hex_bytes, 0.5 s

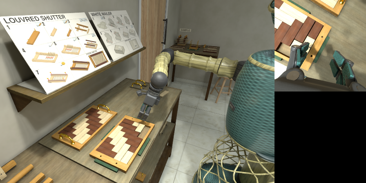R 39 554 770, -32 94 8, 23 0 97, 76. Camera 634, 0 47 88, 100 0 0

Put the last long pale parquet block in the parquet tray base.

69CDB875F91C6AD3AF521
